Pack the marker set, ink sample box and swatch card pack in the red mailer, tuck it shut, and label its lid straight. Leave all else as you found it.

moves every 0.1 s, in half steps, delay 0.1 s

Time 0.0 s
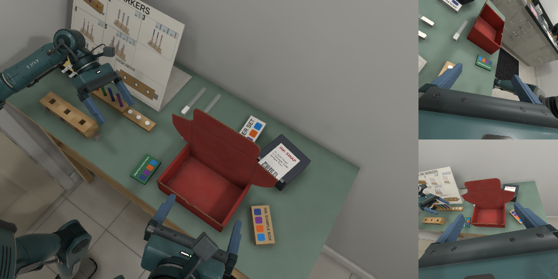C561 R507629286529553580594502465110e500653189 L449680367554557438455457421110e357680373

hold
B500499502
B501495506
B502489511
B503484516
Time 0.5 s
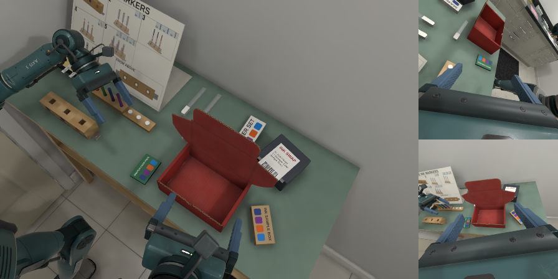C561 R508629287528553580594502466110e501653189 L448680367555557439456457421110e356680373

B504479522
B504475527
B505471531
B506468534
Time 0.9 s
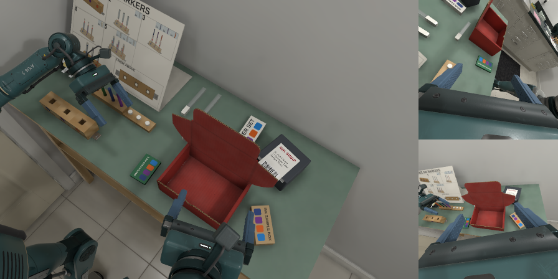C561 R513629290522553582596502472110e512653192 L448680366559557443462457418110e356680366

B507466537
B507465539
B507464539
B507463539
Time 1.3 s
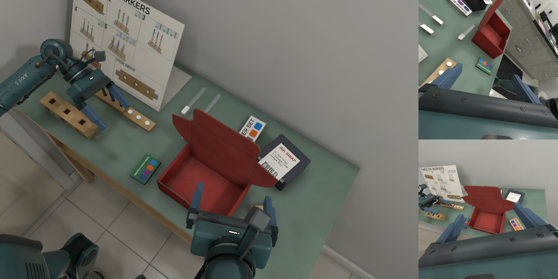C561 R520630294514553583598502482110e530653198 L448680364564557449470457415110e356680354

B507464539
B507465538
B507467536
B506470532
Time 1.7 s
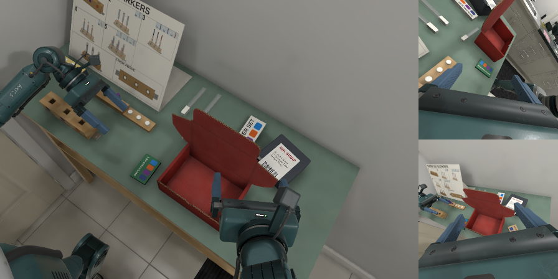C561 R529629302503553585600502495110e549653206 L448680361570557458482457411110e358680341

B505474528
B504478524
B503483519
B502488514
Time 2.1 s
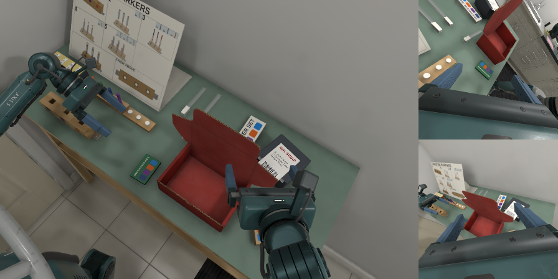C561 R534630307496553585600502503110e562653214 L448680360573557464489457410110e361680331

B501492508
hold
hold
hold
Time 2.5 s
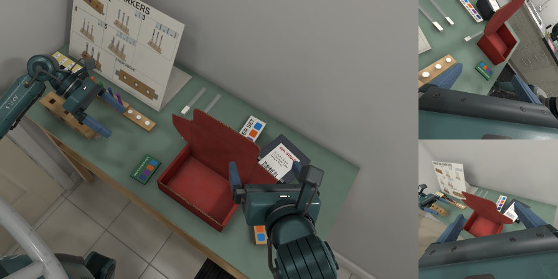C561 R535630308495553584600502505110e567653216 L449680359574557465491457410110e362680328

hold
hold
hold
R500506500e500506500 L500506500e500506500
R500522500e500522500 L500522500e500522500
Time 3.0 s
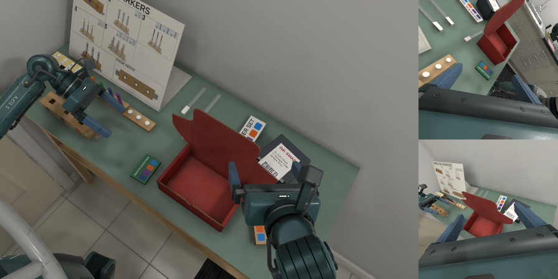C561 R535630308495553585600502505110e566653216 L448680359574557465490457410110e361680328

R500538500e500538500 L500538500e500538500
R500544500e500544500 L500546500e500544500
R500540500e501542501 L500540500e500542500
R500530500e500532503 L500530500e500532500
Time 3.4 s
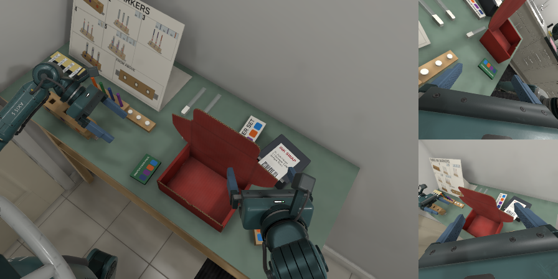C561 R535637308495553584600502505110e566660216 L449687359574557465491457410110e361687328

hold
hold
hold
hold
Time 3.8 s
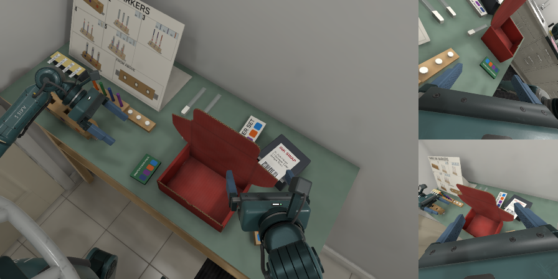C561 R535640308495553585600502505110e566664216 L449691359574557465490457410110e362690328

hold
R504518496496500499497 L501500499500494503500
R510538493490500499491 L503498500503488506494
R518564489484498499500 L506498500506480511500
R524584486477498498494 L508498497505474515491
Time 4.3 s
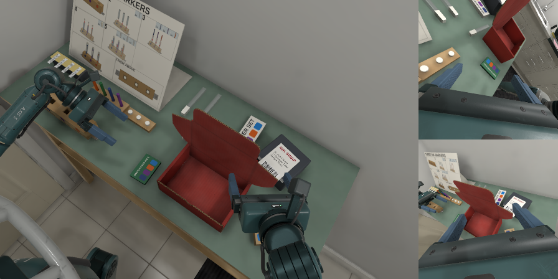C561 R536644308495556583600502505101e566664214 L449691359574559469495458409109e360690328

R526596483474500498500 L510500493504472520500
R528602482474500498492 L508504491505470521496
R529604480474498498500 L511506488505470518500
R529604480474498498493 L514508485505468518496
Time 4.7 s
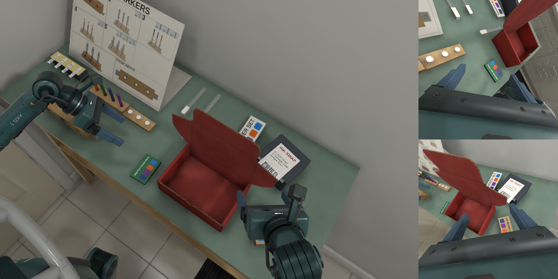C561 R541664304495570572600501505087e565663203 L451691358570570486520463409096e358688328

R529602480476500497500 L513510482506468520500
R529600480477500495500 L516512480508470518496
R526598481479498497500 L519514477506468517500
R523590484483500498500 L520516475508468515496
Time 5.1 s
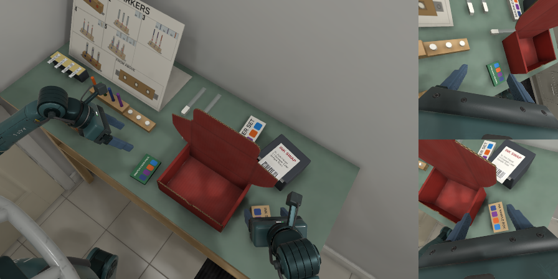C561 R547683301496580560600501506080e564661198 L453693355562578503542470415089e359687330

R515572490487500499500 L522518471510468515500
R507548495494500500497 L524522468512468514497
R503524497 L526524466513468512500
L526526466513468512500
